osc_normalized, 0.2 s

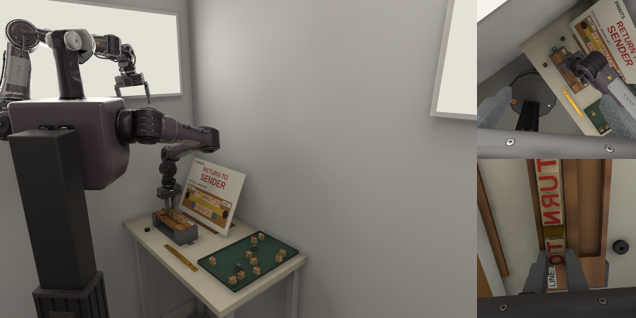R 474 -157 90, 3 2 -100, -70 71 0, 19. L 451 -43 612, 13 -9 -99, 9 -99 10, 110. Base. Camera -884 -577 738, 96 6 -28, 6 -100 -1

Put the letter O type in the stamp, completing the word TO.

[0.000, 0.000, 0.000, 0.000, 0.000, 0.000, 0.38, 0.000, 0.000, 0.000, 0.000, 0.000, 0.000, -1.00, 0.000, 0.000, 0.000]
